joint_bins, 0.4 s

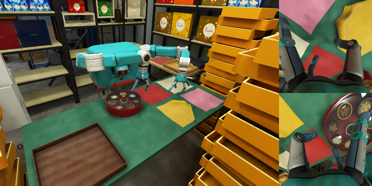R joints 108 33 -76 98 -74 89 77, 402 -16 155, 0 -1 -100, -98 -18 0, 59, tips 0 -36 123, 92 0 112, 0 36 123, -91 0 113. L joints 82 66 -67 100 -85 91 44, 487 280 91, 0 0 -100, 99 -14 0, 60, tips 0 37 123, 96 0 109, 0 -37 123, -96 0 108. Torso joints 322. Base. Camera 1097 -560 648, -68 52 -52, 59 81 4

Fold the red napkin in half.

126 105 126 110 120 125 99 120 128 128 128 126 128 129 128 128 128 128 128 128 126 135 129 143 129 126 187 123 128 128 128 128 128 128 128 128 128 128 128 128 128 128 128 128
